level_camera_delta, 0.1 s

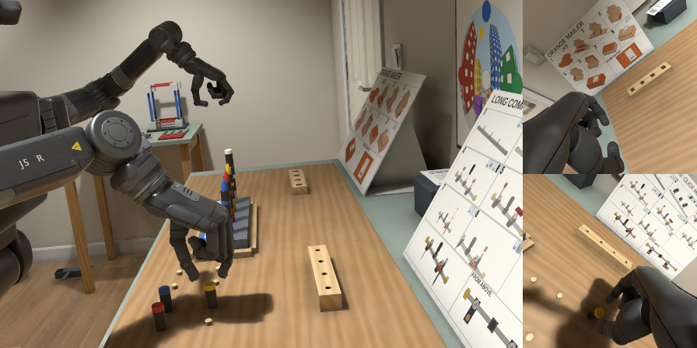R -104 302 689, 0 100 0, 100 0 0, 14, tips 15 27 125, 15 67 126, 6 44 74, -10 40 66, -21 39 59. L -142 156 1412, 0 100 0, -100 0 0, 15, tips 17 -26 107, 17 -68 108, 6 -43 74, -9 -40 66, -21 -39 59. Base. Camera 371, -2 24 97, 100 10 0

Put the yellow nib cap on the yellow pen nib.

R499504500500500500499t500500500i500500499m500499500r500501499l500500500 L500500500500500500499m500500500r500500500l500500500 B500500500
